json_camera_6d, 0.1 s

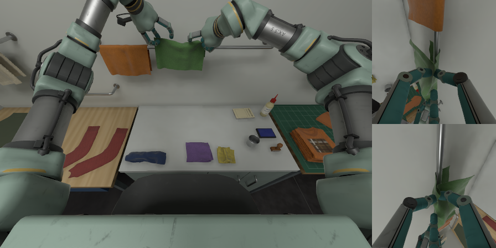R 72 -362 538, -27 -34 90, -48 86 18, 31, tips 0 -1 143, 13 9 146, -47 27 147. L -117 -368 532, 26 1 97, -50 -85 14, 32, tips 0 7 145, 10 -7 145, -47 -27 147. Base. Head 0 52. Camera 1126, 0 -62 -79
{"right": {"position": [0.072, -0.362, 0.538], "rotation": [0.833, 0.387, 0.395, -0.483, 0.858, 0.177], "gripper": 0.031, "thumb": [0.000, -0.001, 0.143], "index": [0.013, 0.009, 0.146], "middle": [-0.047, 0.027, 0.147]}, "left": {"position": [-0.117, -0.368, 0.532], "rotation": [-0.826, 0.519, 0.217, -0.499, -0.854, 0.145], "gripper": 0.032, "thumb": [0.000, 0.007, 0.145], "index": [0.010, -0.007, 0.145], "middle": [-0.047, -0.027, 0.147]}, "base": [0.000, 0.000, 0.000], "head": [-0.002, 0.902]}

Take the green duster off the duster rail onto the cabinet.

{"right": {"position": [0.072, -0.360, 0.514], "rotation": [0.838, 0.425, 0.343, -0.477, 0.875, 0.082], "gripper": 0.028, "thumb": [0.000, 0.003, 0.141], "index": [0.009, 0.003, 0.143], "middle": [-0.047, 0.027, 0.147]}, "left": {"position": [-0.118, -0.358, 0.508], "rotation": [-0.827, 0.510, 0.239, -0.499, -0.860, 0.108], "gripper": 0.018, "thumb": [0.000, 0.001, 0.142], "index": [0.005, -0.001, 0.142], "middle": [-0.047, -0.027, 0.147]}, "base": [0.000, 0.000, 0.000], "head": [-0.003, 0.902]}
